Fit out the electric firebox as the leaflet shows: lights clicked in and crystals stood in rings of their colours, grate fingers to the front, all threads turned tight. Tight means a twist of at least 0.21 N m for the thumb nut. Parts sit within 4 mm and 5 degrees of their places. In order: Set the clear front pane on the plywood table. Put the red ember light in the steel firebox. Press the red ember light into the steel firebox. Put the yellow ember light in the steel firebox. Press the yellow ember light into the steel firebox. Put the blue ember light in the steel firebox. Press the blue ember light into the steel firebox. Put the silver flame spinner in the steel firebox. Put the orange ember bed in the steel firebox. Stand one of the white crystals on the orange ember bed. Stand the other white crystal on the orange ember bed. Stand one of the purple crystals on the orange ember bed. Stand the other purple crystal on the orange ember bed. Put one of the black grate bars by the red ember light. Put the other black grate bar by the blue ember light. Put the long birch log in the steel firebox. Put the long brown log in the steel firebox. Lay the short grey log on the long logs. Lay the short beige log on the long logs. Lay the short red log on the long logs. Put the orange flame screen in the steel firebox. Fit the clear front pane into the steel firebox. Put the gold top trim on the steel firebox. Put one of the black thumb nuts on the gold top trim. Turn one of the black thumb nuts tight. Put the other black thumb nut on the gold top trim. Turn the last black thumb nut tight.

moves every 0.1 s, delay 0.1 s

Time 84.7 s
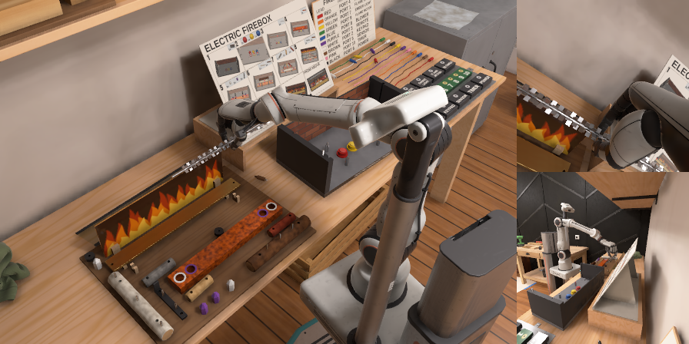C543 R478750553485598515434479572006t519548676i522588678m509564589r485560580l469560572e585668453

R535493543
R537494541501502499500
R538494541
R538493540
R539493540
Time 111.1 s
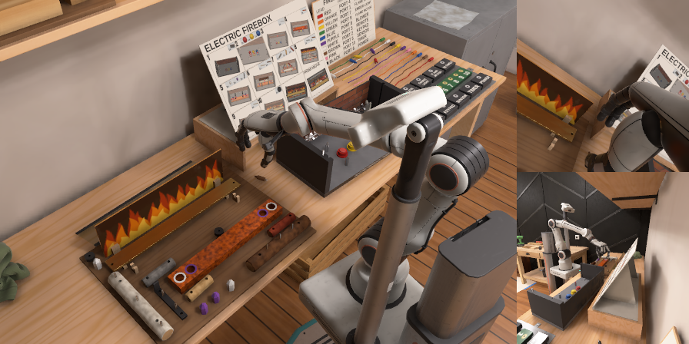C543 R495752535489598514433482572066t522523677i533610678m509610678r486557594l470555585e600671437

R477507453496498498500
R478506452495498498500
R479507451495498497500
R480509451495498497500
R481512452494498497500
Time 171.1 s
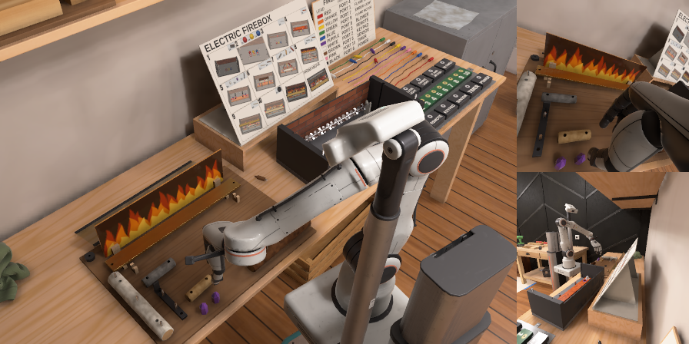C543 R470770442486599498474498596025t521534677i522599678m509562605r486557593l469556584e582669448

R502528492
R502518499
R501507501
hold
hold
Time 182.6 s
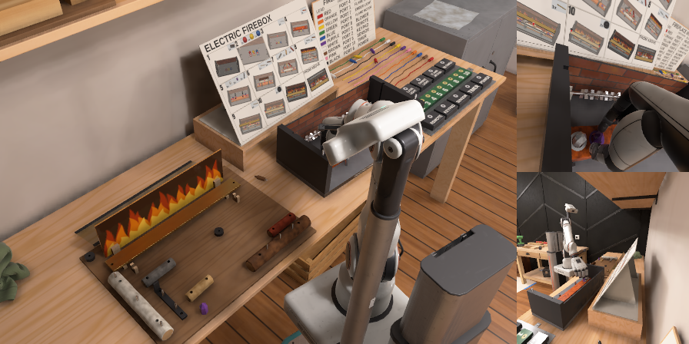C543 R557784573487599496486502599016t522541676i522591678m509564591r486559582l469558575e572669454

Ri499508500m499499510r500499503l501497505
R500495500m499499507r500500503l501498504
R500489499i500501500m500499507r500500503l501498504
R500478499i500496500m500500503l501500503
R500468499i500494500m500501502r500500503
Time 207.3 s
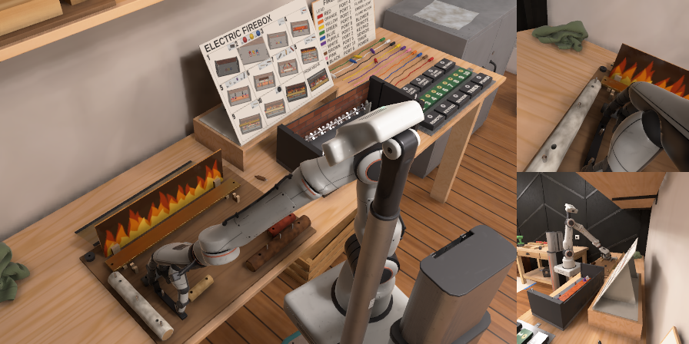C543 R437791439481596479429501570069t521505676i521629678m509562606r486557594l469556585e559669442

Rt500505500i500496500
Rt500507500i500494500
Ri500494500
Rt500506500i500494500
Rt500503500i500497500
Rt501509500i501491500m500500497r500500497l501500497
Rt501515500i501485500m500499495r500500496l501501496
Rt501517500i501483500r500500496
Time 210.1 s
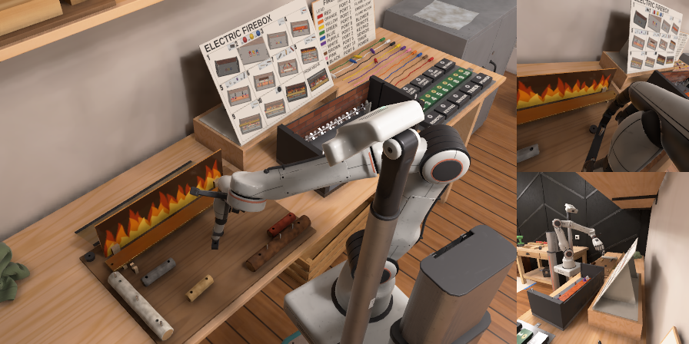C543 R473756477471596500507502600060t521512677i521622678m509564589r486560580l469559573e594671445

R526493528501519499500
R526493528501518499500
R527494527501518499500
R527494527501519499500
R526494527501519499500
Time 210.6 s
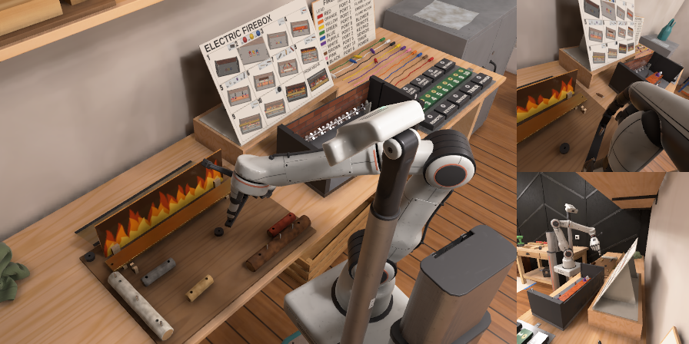C543 R488753492473596510540502592060t521512677i521622678m509564589r486560580l469559573e596672442

R526494527501519499500
R526493528501519499500
R526493528501518498500
R527493528501519498500
R526493528501519499500
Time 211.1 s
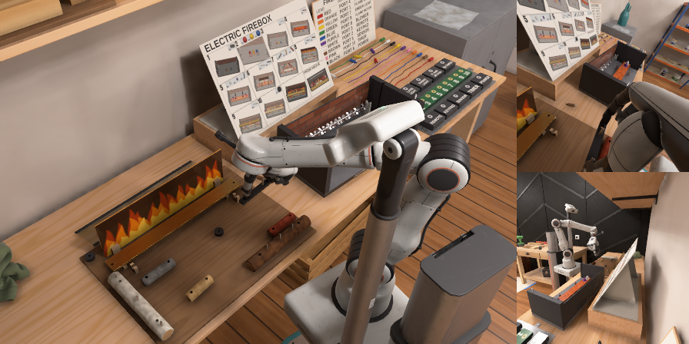C543 R502750507479596518569501573060t521512677i521622678m509564589r486560580l469559573e594671438

R526494528501519499500
R526494528501519499500
R527493528501519499500
R527493528501519499500
R526493528501518499500
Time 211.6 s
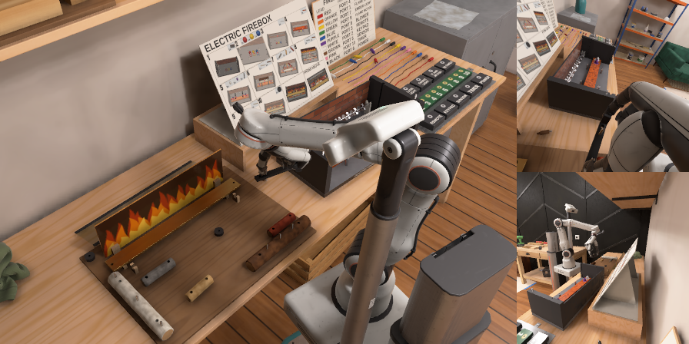C543 R516746522486596524589502545060t521512677i521622678m509564589r486560580l469559573e586670436

R526493529501519499500
R526493528501519499500
R526494528501518498500
R526494528501518499500
R526493528501519499500
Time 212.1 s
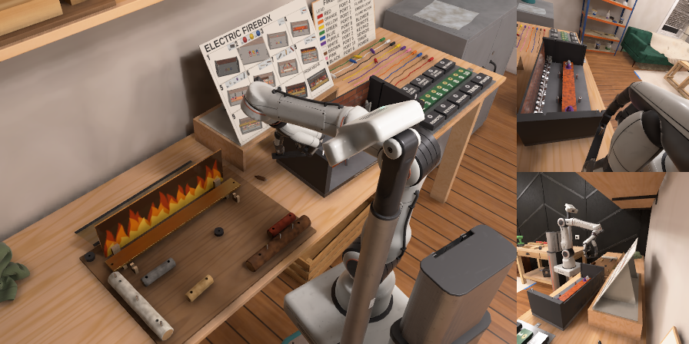C543 R531743537495596527599501512060t521512677i521622678m509564589r486560580l469559573e576668440

R527493528501519499500
R526494528500518499500
R526493528500518499500
R525493527501517499500
R526493528501518499500
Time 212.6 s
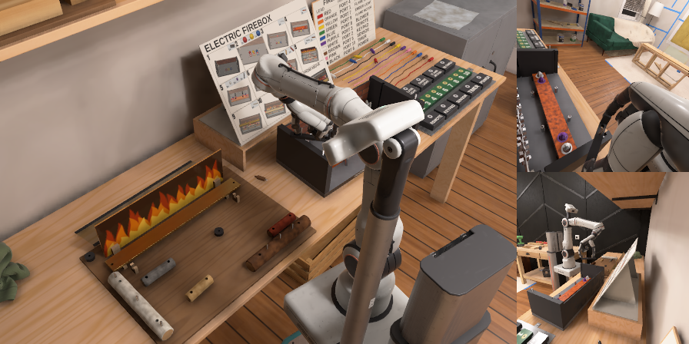C543 R545739553505596527597501477060t521512677i521622678m509564589r486560580l469559573e566668452

R526493528501518499500
R526494528501518499500
R526496527501518499500
R526500527501517499500
R527509528501517499500
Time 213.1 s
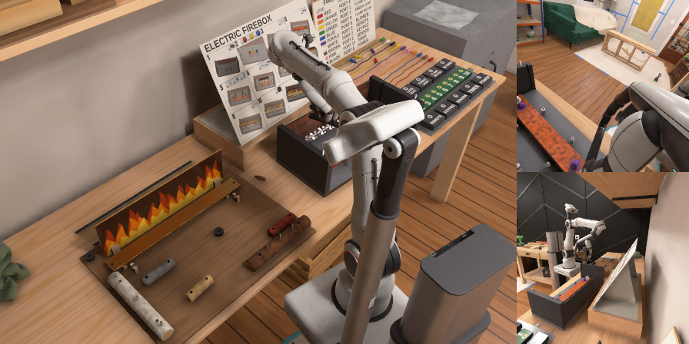C543 R559736568515596524584501445060t521512677i521622678m509564589r486560580l469559573e560673470

R525520526500517500500
R520533521501514500500
R515543515501509500500
R509548508501506499500
R504545503
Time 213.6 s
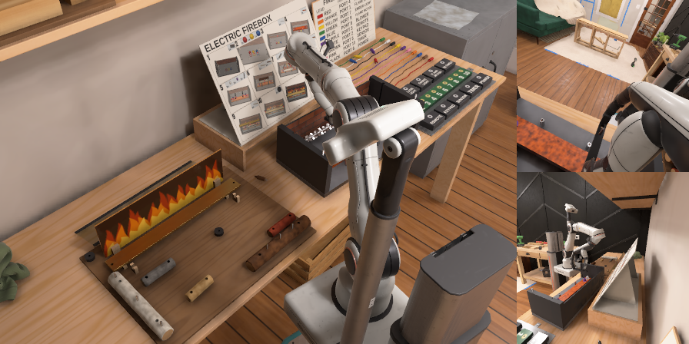C543 R571754580521596518566500425060t521512677i521622678m509564589r486560580l469559573e558682490

R501538500
R500528498501499501500
R499522498
R499519498
R499511499t502518499i501482500r499501499
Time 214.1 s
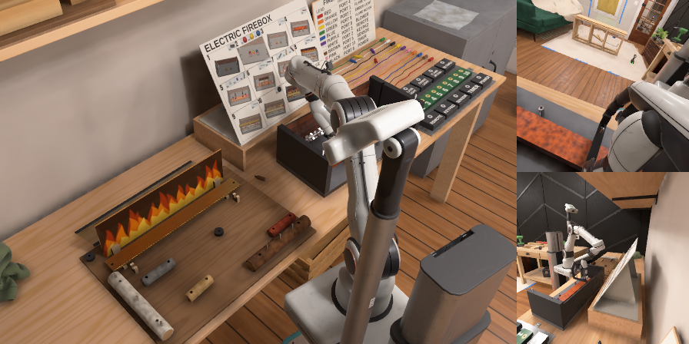C543 R571772581522596519565500424060t521512677i521622678m509564589r486560580l469559573e557685494

hold
hold
hold
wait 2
R500499498
R500499497
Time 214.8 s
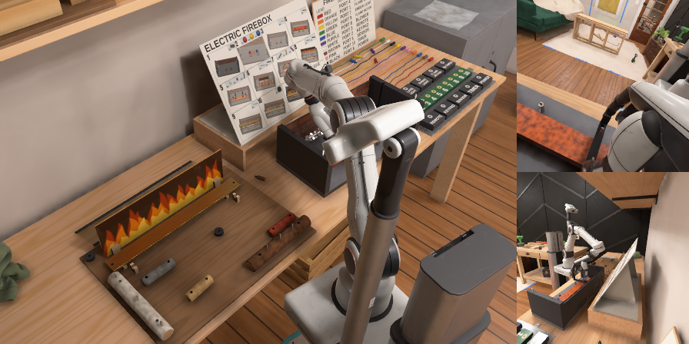C543 R571774581521596519566500425060t521512677i521622678m509564589r485561579l469559572e557685495

hold
hold
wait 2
R500501499501500499500
R500503499502500499500
R500503499502500499500
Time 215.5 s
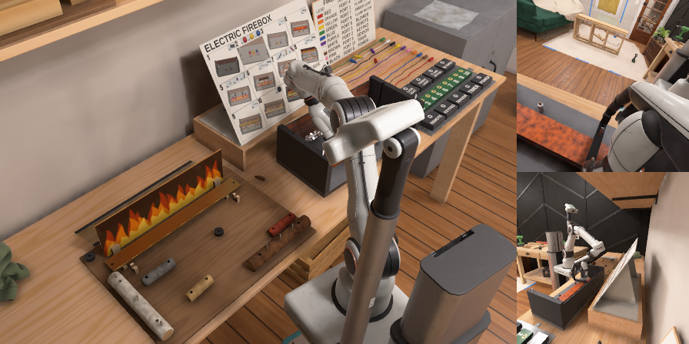C543 R571775580522596520566500425060t521512677i521622678m509564589r485561579l469559572e557685494

R500502498502501499500
R500502499
R501502499
R501503499
R501503499
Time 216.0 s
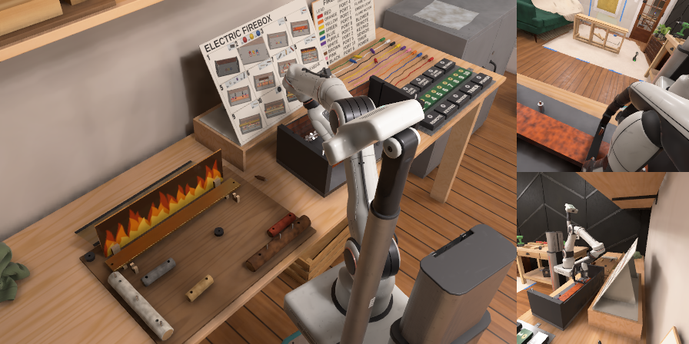C543 R571777580523595522565501424060t521512677i521622678m509564589r485561579l469559572e557685494

R500503499
R500502499
R500502499
R500501499
R500501499t500518499i502482499
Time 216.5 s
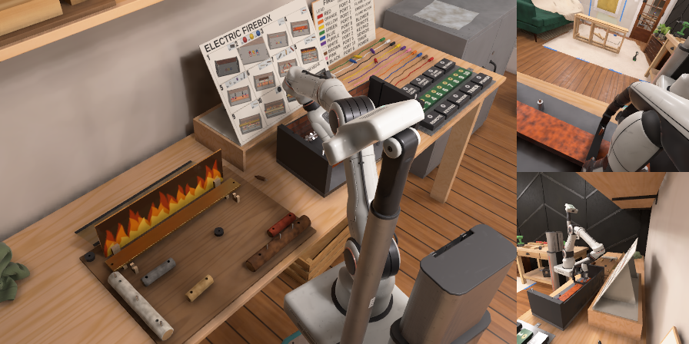C543 R571779580523595522565501424060t521512677i521622678m509564589r485561579l469559572e557685495

hold
hold
hold
R501499499t500509500i500491500
Rt501500500i499500500
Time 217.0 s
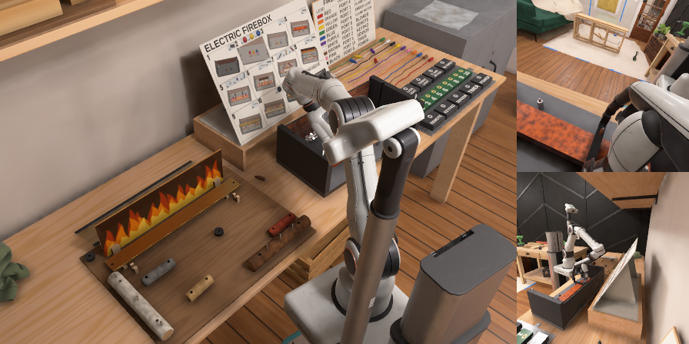C543 R571779580523595522565501424060t521512677i521622678m509564589r485561579l469559572e557685495

Rt500499500i500501500
Rt500499500i500502500
Rt500498500i501502500
Rt500498500i500502500
Rt500493500i500506500m500498506r500498505l501498503
Rt500494500i500504500m500499508l501497505
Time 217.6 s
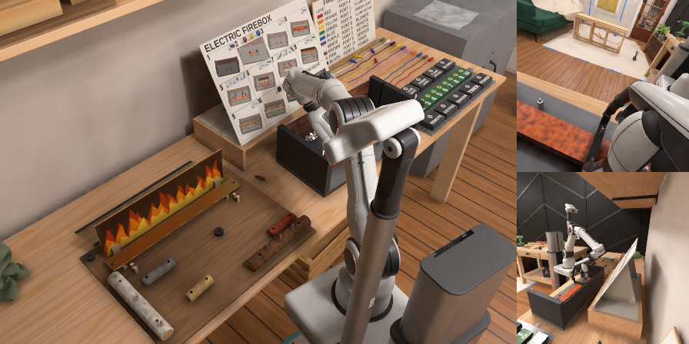C543 R571779580523595522565501424065t521508677i521626678m509564589r485561579l469559573e557685495

Ri500503500m500499508r501496506l501497508
Rm500500509r500499507l500499505
R500495499t501500500m500500508l501500503
R500488499m500500506r500500506l501500502
R500480499m500500503r500500503l501500502
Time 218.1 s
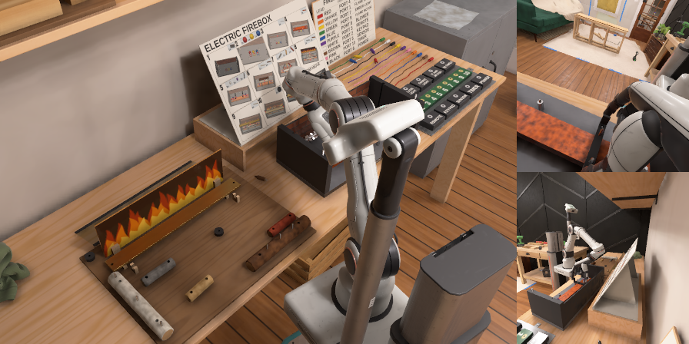C543 R571778580523595522565501424072t521503677i521630678m509562603r486558589l469556581e557685495

R500475499r500500503l500500502
R500478499r500500502l500500503
hold
hold
R501500500
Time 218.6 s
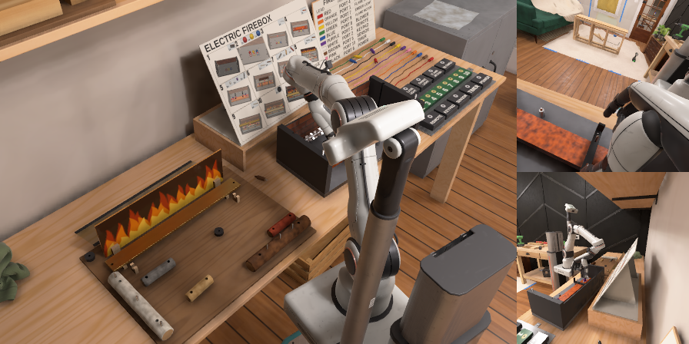C543 R571769580523595522565502424072t522503677i521630678m509562605r486557594l469556584e557683492

hold
R500490499t500506500i500494500
R499475498500499500500t500511500i500489500
R496462496500495500500t500512500i500488500
R490456494500490500500t500505500i500495500l501500499
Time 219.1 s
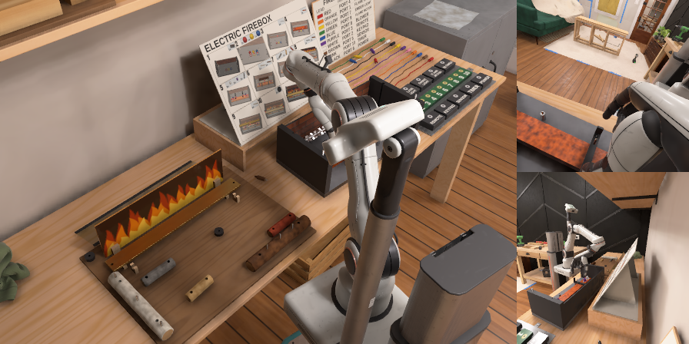C543 R570762580523595522566501425060t522510677i521622678m509562605r486557594l469556585e558683491

R485462492500486500500t500516499i501485499m500500497r500501497l501500497
R482475491500483500500t500502500i500498500m500500501r499500500l501500500
R482486491500482499500t500510499i501489499m500500499r500500499l500500499
R481493491500482499500t499494500i499506500m500500502r500500502l500500502
R481497491500482500500t500496500
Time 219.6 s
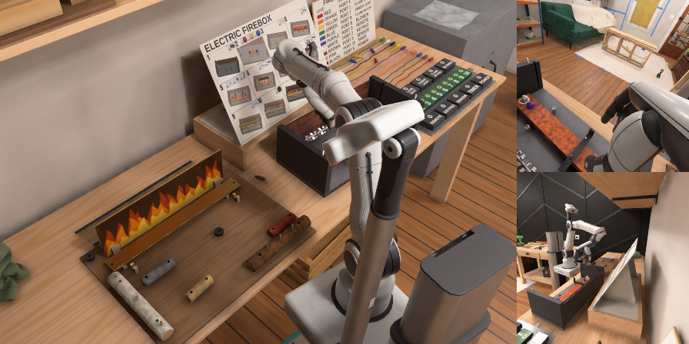C543 R561748576515595528586501449042t522522676i522609677m509562604r486557593l470556583e558676478

R481498491500482501500r500500501
R482498490500482500500
R482498490500482500500
R482498491500482501500
R482498491500482501500
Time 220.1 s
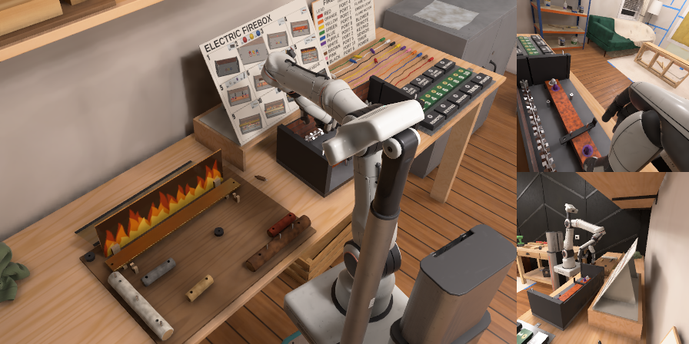C543 R550747572505595531598501481051t522517676i521616678m509562606r486557594l470556585e560671465

R482499491500482500500
R481499491500482500500
R482498492500482501500
R482498492500482501500
R483498492500482500500
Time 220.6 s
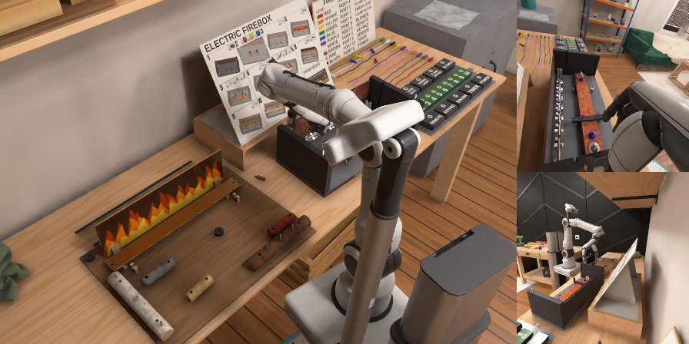C543 R539747567494595530599501516051t522517676i521616678m509562606r486557594l470556585e565669454

R482498491500481500500
R482498492500481501500
R482498492500482501500
R482499492500482501500
R481498492500481501500
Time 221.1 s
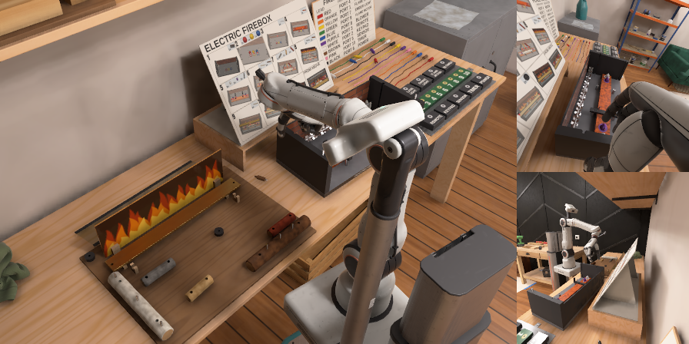C543 R528747563485595526587501549051t522517676i521616678m509562606r486557594l470556585e571668445

R481498492500481500500
R482498493500482500500
R482498493500482501500
R481499493499482501500
R481498493500481501500
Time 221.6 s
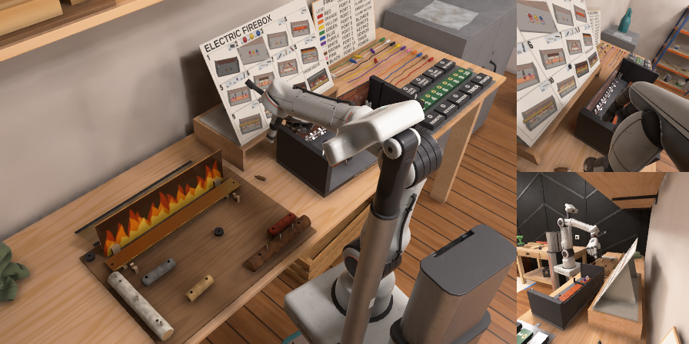C543 R517746558477596519565501576051t522517676i521616678m509562606r486557594l470556585e576668438

R481499493500481501500
R482499492500481501500
R482498493500482501500
R481498493500482501500
R481498494500482501500
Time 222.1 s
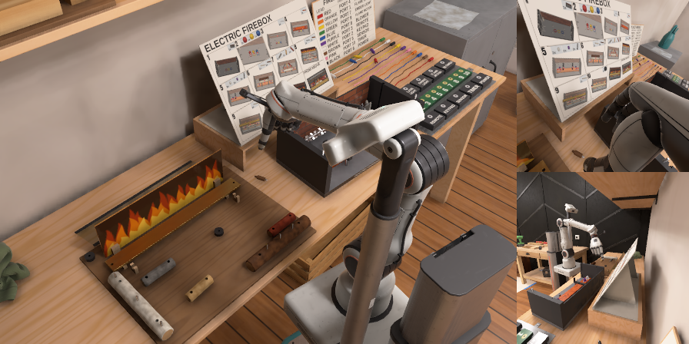C543 R506746554473596509534501594051t522517676i521616678m509562606r486557594l470556585e579669435

R481498494500481501500
R482498494500482501500
R482498493500482501500
R481499493500482501500
R481499494500482501500
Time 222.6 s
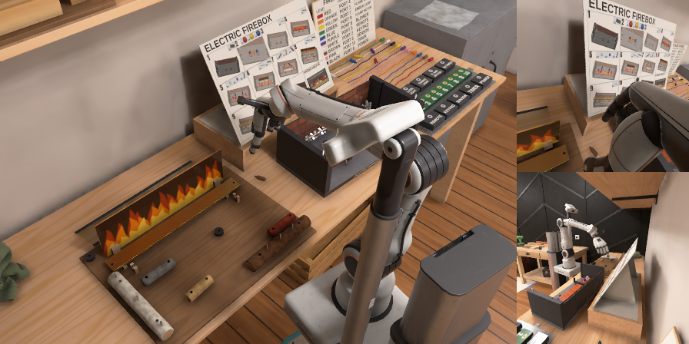C543 R495746549472596499499501600051t522517676i521616678m509562606r486557594l470556585e579669434

R480498494499482501500
R481498494499482501500
R481499494500482501500
R480499494500481502500
R480498493499482502500
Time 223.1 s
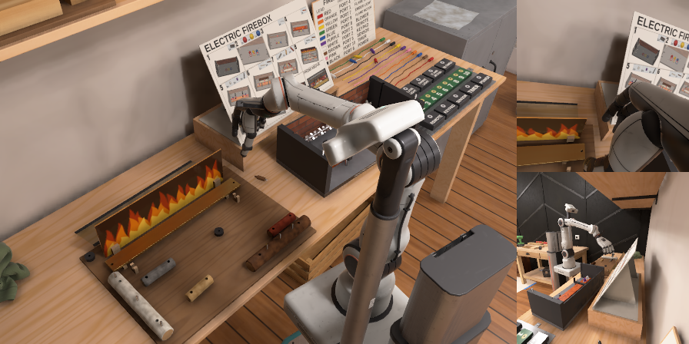C543 R484745545475596490465501594051t522517676i521616678m509562606r486557594l470556585e575668439

R480498493499482501500
R479499493499481501500
R479499493499481501500
R480498493500482501500
R480498493500482502500
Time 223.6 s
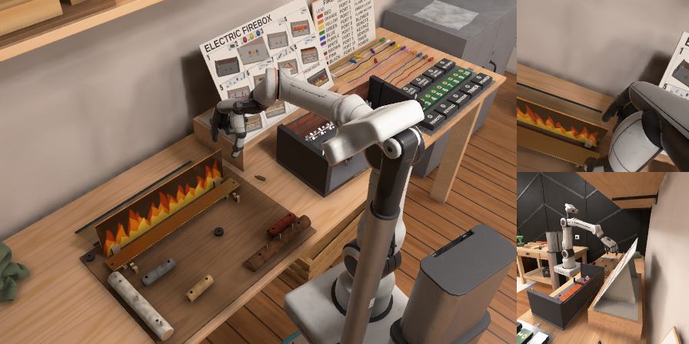C543 R473745541480596481434501575051t522517676i521616678m509562606r486557594l470556585e570668447

R480499493499482502500
R479499492499482501500
R479499492499482501500
R480498493499482501500
R480498493499482501500
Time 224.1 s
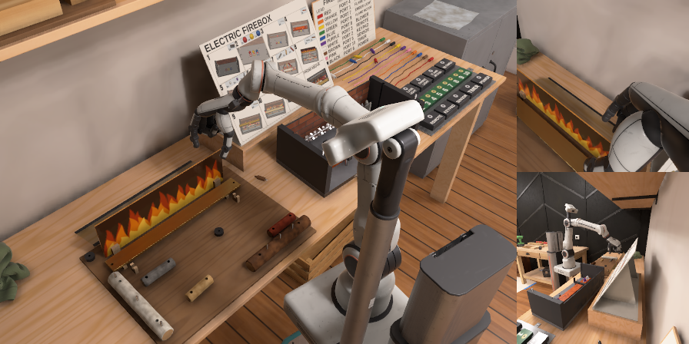C543 R461745536488596476412501548051t522517676i521616678m509562606r486557594l470556585e562669457

R480499492499482501500
R480499492499482500500
R479498492499481500500
R479498492499481501500
R480499492499482501500
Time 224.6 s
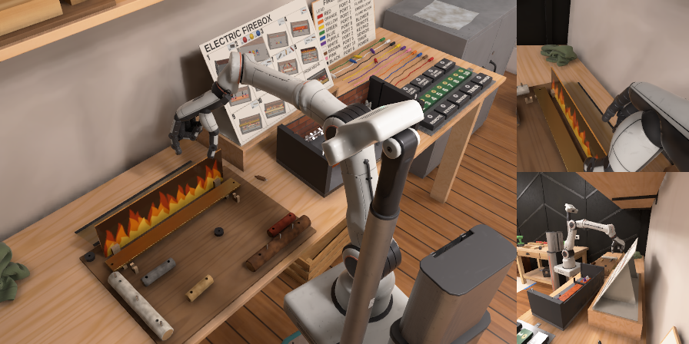C543 R450744532498596473401502514051t522517676i521616678m509562606r486557594l470556585e551674469

R480499492499482501500
R480499491499482501500
R480498491500482501500
R480498492500482500500
R480499492499482500500
